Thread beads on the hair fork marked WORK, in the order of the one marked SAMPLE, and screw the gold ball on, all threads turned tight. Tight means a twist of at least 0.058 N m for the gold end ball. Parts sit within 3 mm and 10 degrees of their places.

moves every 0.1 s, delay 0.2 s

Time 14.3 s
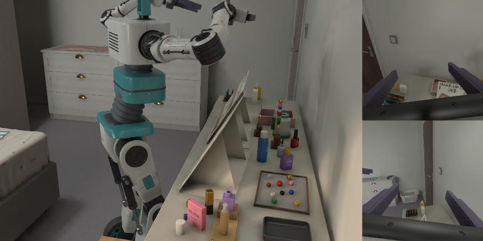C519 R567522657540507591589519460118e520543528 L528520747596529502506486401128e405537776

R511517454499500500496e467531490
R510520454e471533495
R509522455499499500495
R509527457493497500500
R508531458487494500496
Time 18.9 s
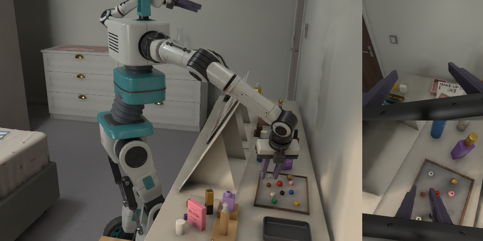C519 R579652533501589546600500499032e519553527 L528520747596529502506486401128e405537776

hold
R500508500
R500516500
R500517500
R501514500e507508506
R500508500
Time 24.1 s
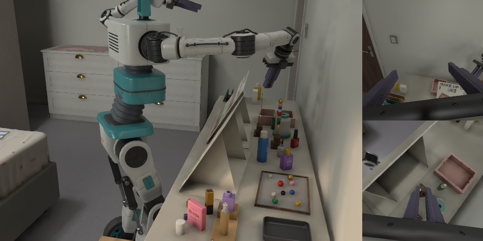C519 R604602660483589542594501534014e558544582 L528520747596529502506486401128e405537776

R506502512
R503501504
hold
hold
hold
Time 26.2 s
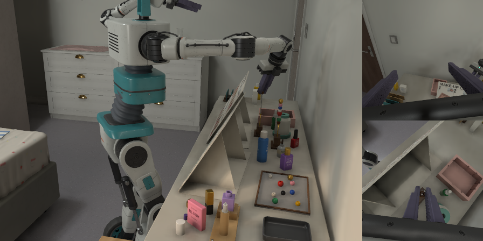C519 R598611663483589542593500537014e558547579 L528520747596529502506486401128e405537776

R500535500
R500535500
R500529500
R501522500
R500512500
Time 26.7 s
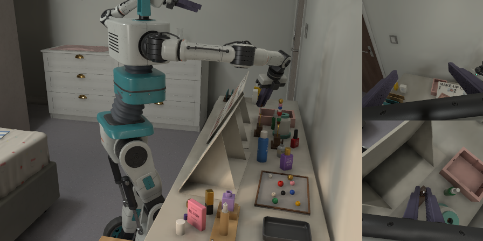C519 R598628663483589542593501537014e558555581 L528520747596529502506486401128e405537776

R500504500
hold
hold
R500500500500500500516
hold
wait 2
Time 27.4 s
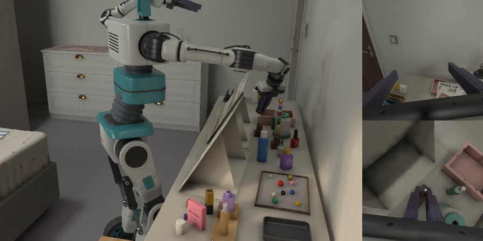C519 R598634663483589542593500537014e558558582 L528520747596529502506486401128e405537776

hold
hold
R500494500
R500484500
R500470500
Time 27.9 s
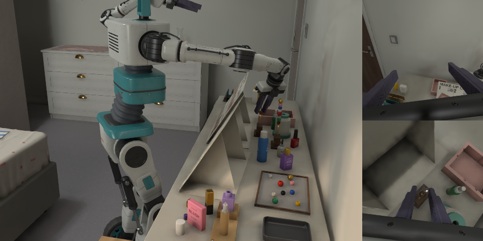C519 R598634663483589542593500537030e558558582 L528520747596529502506486401128e405537776

R500458500
R500453496
R498455489e498477489
R496468476
R495487460
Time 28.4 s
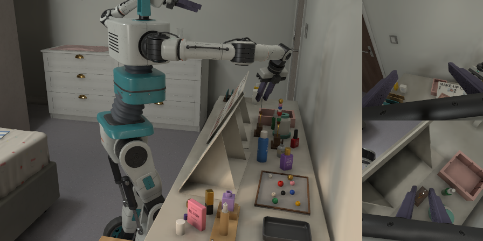C519 R598616662483589542593500537030e558550579 L528520747596529502506486401128e405537776

R494501451
R494505449
R493506450
R493507450
R493508450499502500500
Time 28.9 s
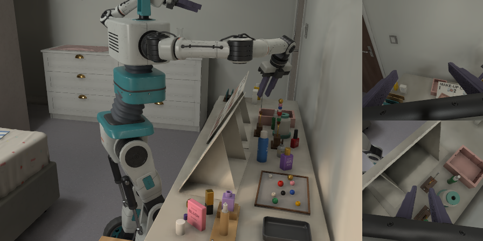C519 R595609640484589543593500536030e551547560 L528520747596529502506486401128e405537776

R494510450497505500500
R495511450496507501500
R495512450496508501500
R494513450496509501503
R494514450496509500500
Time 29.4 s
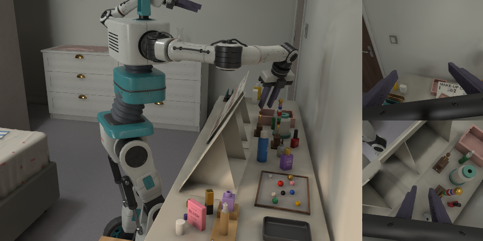C519 R591614613487590541595501530030e539549542 L528520747596529502506486401128e405537776

R495514450496509500500
R495514450496508500500
R495515451496508500500
R495515451496508501500
R495515451496508501500
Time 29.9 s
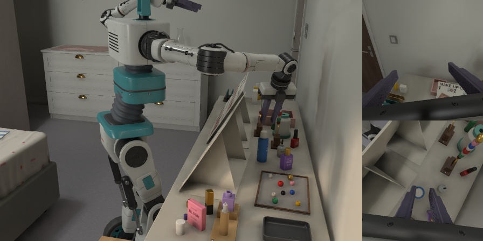C519 R587621585493593536599502513033e524551530 L528520747596529502506486401128e405537776

R495516451496509500500
R494516451496509500500
R494516450496510500500e483502492
R495516450495510500500e485503495
R495515451495510500500e488502495
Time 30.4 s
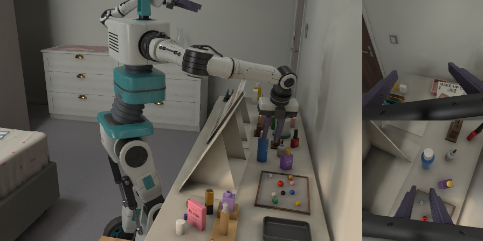C519 R584630557498595531600503496033e513551524 L528520747596529502506486401128e405537776

R495515451496510500500e491501496 Le499499500
R494516450496510500500
R495516450495509500500
R494517450495509500500
R495517453495510500500
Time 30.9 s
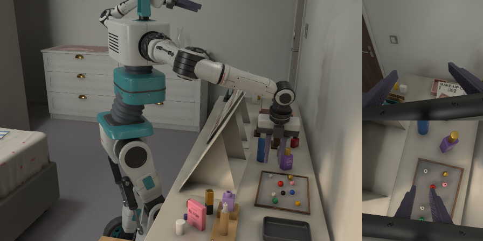C519 R580640527503597522597503475033e507552521 L528520747596529502506486401128e404537776

R496519457495510500500
R497521468496507500500
R498521483
R499516493
R500507498
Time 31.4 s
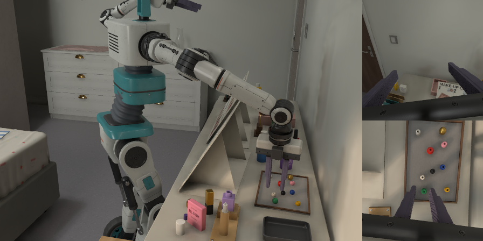C519 R578649506505599515592501461033e511552523 L528520747596529502506486401128e404537776

hold
hold
R500500500
R500501500
R501508500
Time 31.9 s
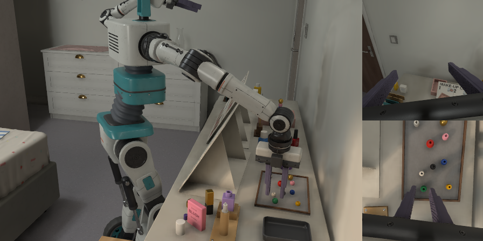C519 R577653504506599514592501460033e513553524 L528520747596529502506486401128e404536776

R502514501
R503516501
R501514500
R500507500
R500502500
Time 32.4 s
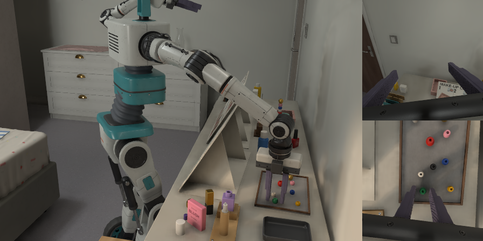C519 R578659504505599514592501460033e517555525 L528520747596529502506486401128e404536776

hold
R500500500500500499467
hold
hold
hold
hold
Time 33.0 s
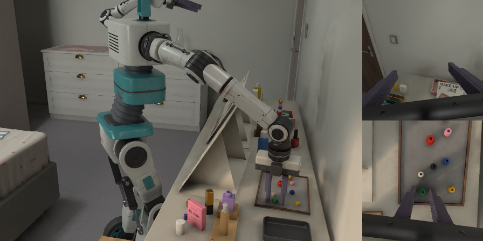C519 R578660504506599514592500460033e517555526 L528520747596529502506486401128e404536776

hold
hold
hold
R500489501
R500477504
R501469515501497501500
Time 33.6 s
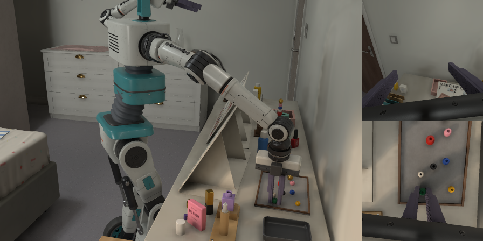C519 R578658504506599514592500460016e516554525 L528520747596529502506486401128e404536776

R503466528501494501500
R505470539500491500500
R505477546500489500500
R505481549500489501500
R505481549501489501500
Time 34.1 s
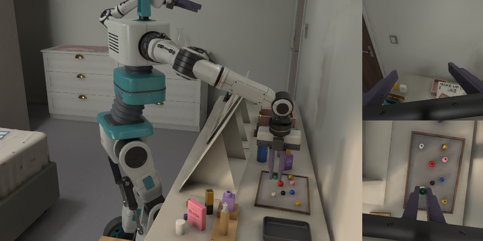C519 R580642521505599514596499472016e507551521 L528520747596529502506486401128e404536776

R506481549501489500500
R506481549501489500500
R506481550501489500500
R506482550500489500500
R505483549500489501500
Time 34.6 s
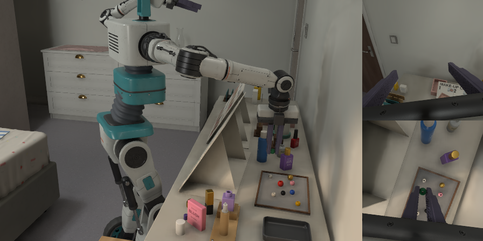C519 R584632545502599515600500491016e509551522 L528520747596529502506486401128e404536776

R505483550501489501500
R506484550501489500500e524498512
R506484550500489500500e526494516 Le502502501
R506485550500490500500
R506485550501489500500
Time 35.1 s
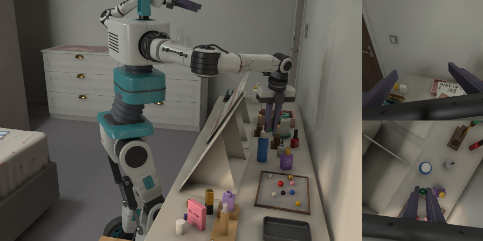C519 R587623573498599515599500513016e520551527 L528520747596529502506486401128e405537776

R505487551501489500500
R506488551500489500500
R506488551500489500500
R506489551501489500500
R506490551501489500500
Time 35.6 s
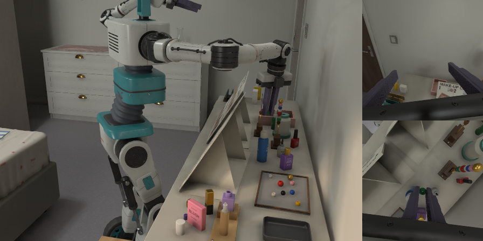C519 R591615601495599514594500533016e537548540 L528520747596529502506486401128e405537776

R506491551500489500500e525491540
R506491552500489499500e522491541
R507491552501489499500
R506492551501489500500
R506491551500489499500
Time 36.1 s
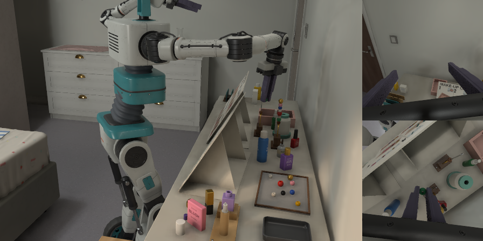C519 R594610630491599513585501553016e551545561 L528520747596529502506486401128e405537776

R506492550500490499500
R506495546501491499500
R505502534501493499500
R503508521
R502507510
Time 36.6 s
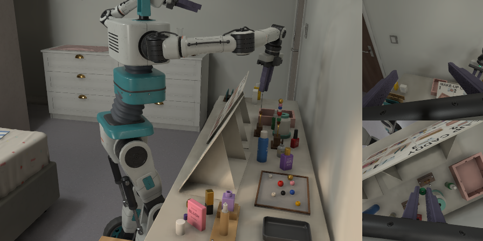C519 R598606657489599511573501568016e559543588 L528520747596529502506486401128e405537776

R501502503500500500500
hold
hold
R500504499
R501508500
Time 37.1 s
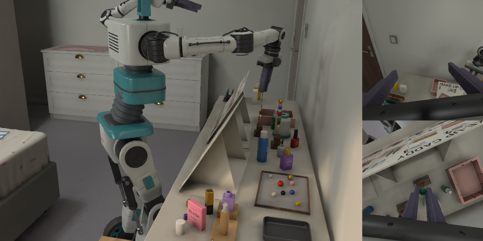C519 R599608661489599511572500569016e559544595 L528520747596529502506486401128e405537776

R501511500
R500513500
R500521500
R500528500
R500531500
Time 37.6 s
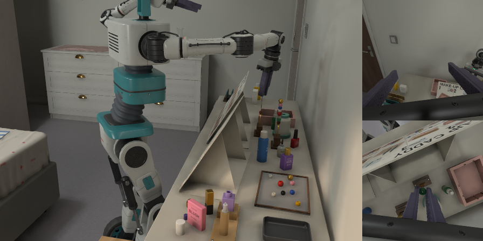C519 R599614661489599511572500569016e559547595 L528520747596529502506486401128e405537776

R500531500
R500526500
R500519500
R500510500
hold
